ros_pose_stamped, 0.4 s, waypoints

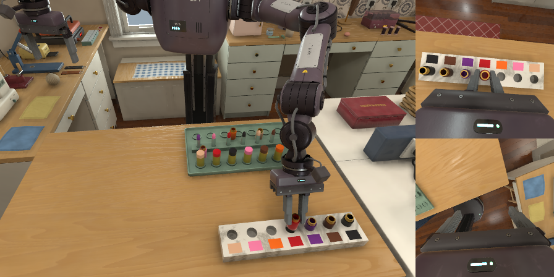R 446 -323 1184, 0 0 -100, 0 -100 0, 110. L 711 397 958, 46 14 -88, 30 -96 0, 23. Base. Camera 1072 242 1500, -74 -13 -66, -18 98 1
right_pose: {position: {x: 0.4455, y: -0.3225, z: 1.1835}, orientation: {x: -1.000, y: 0.000, z: 0.001, w: 0.001}}
right_gripper: {position: 0.1100}
left_pose: {position: {x: 0.7107, y: 0.3972, z: 0.9578}, orientation: {x: -0.958, y: -0.145, z: -0.243, w: 0.035}}
left_gripper: {position: 0.0232}
base: {forward: 0.0000, left: 0.0000, turn_left: 0.000}

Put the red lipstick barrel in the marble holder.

right_pose: {position: {x: 0.4453, y: -0.3224, z: 1.1836}, orientation: {x: -1.000, y: 0.000, z: 0.001, w: 0.001}}
left_pose: {position: {x: 0.7092, y: 0.3973, z: 0.9434}, orientation: {x: -0.958, y: -0.145, z: -0.244, w: 0.035}}
left_gripper: {position: 0.0010}
base: {forward: 0.0001, left: -0.0002, turn_left: 0.000}
